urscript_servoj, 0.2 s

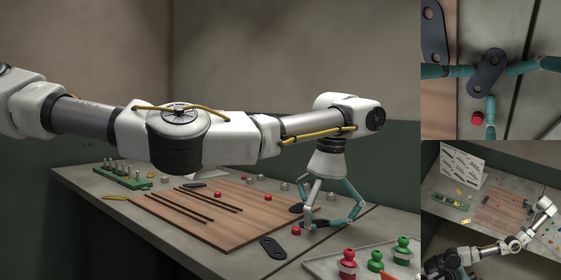R joints -52 67 90 42 -114 99 -89, 115 -895 -16, 10 3 -99, -96 -27 -11, 47, tips 0 -30 167, 26 15 167, -26 15 168. Torso joints 257. Base. Camera -527 -595 285, 99 -7 -13, -6 -100 2
servoj([-0.8996, 1.1646, 1.5742, 0.7266, -1.9923, 1.7309, -1.5588])
rq_move(186)
set_thumb([0.000, -0.030, 0.167])
set_index([0.026, 0.015, 0.167])
set_middle([-0.026, 0.015, 0.168])
set_torso([0.257])
set_base([0.000, 0.000, 0.0000])

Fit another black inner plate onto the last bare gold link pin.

servoj([-0.8896, 1.1615, 1.5574, 0.7240, -1.9873, 1.7205, -1.5601])
set_thumb([0.000, -0.030, 0.168])
set_index([0.026, 0.015, 0.168])
set_base([0.000, 0.000, 0.0005])
